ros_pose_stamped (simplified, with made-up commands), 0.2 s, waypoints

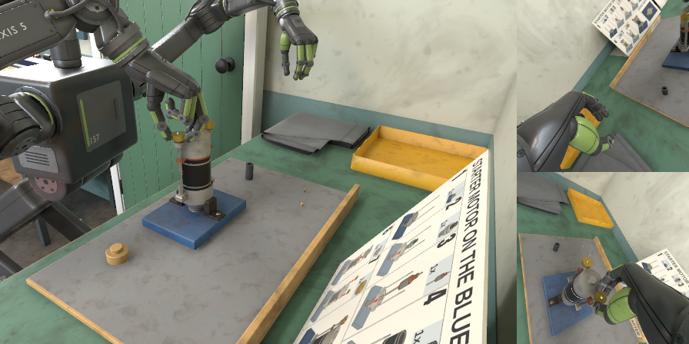R 410 -215 204, 1 0 -100, 90 44 0, 16, tips 16 32 124, 24 63 125, 6 64 125, -10 40 59, -21 40 54. L 529 210 239, 0 0 -100, -76 65 0, 33, tips 15 -23 125, 24 -70 125, 6 -71 125, -10 -40 66, -22 -39 59. Base. Camera 678 -728 427, -21 87 -46, 96 26 5
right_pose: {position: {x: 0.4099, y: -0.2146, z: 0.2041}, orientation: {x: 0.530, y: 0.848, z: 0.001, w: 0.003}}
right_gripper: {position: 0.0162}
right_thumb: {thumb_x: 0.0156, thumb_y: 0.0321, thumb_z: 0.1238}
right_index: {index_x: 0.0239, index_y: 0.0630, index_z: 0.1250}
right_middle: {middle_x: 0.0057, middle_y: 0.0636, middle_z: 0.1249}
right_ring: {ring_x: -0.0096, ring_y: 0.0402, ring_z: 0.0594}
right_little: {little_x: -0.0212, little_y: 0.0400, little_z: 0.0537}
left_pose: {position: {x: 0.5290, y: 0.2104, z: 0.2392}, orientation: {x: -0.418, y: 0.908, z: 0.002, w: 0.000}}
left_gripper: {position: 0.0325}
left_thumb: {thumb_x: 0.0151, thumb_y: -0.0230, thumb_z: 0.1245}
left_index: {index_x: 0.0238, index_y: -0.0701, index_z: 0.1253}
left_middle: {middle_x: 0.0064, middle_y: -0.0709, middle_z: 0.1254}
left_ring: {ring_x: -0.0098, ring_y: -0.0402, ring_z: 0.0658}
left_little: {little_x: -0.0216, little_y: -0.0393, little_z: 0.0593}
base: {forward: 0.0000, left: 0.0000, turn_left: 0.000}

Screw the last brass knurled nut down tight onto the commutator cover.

right_pose: {position: {x: 0.4103, y: -0.2148, z: 0.2044}, orientation: {x: 0.815, y: 0.580, z: 0.004, w: 0.002}}
right_gripper: {position: 0.0024}
right_thumb: {thumb_x: 0.0170, thumb_y: 0.0452, thumb_z: 0.1198}
right_index: {index_x: 0.0223, index_y: 0.0546, index_z: 0.1222}
right_middle: {middle_x: 0.0056, middle_y: 0.0560, middle_z: 0.1217}
right_ring: {ring_x: -0.0104, ring_y: 0.0402, ring_z: 0.0580}
right_little: {little_x: -0.0212, little_y: 0.0410, little_z: 0.0517}
left_pose: {position: {x: 0.5290, y: 0.2103, z: 0.2392}, orientation: {x: -0.424, y: 0.906, z: 0.000, w: 0.002}}
left_gripper: {position: 0.0323}
left_thumb: {thumb_x: 0.0152, thumb_y: -0.0231, thumb_z: 0.1245}
left_index: {index_x: 0.0236, index_y: -0.0704, index_z: 0.1253}
left_middle: {middle_x: 0.0064, middle_y: -0.0714, middle_z: 0.1254}
left_ring: {ring_x: -0.0098, ring_y: -0.0418, ring_z: 0.0645}
left_little: {little_x: -0.0212, little_y: -0.0394, little_z: 0.0585}
base: {forward: -0.0001, left: -0.0003, turn_left: -0.001}
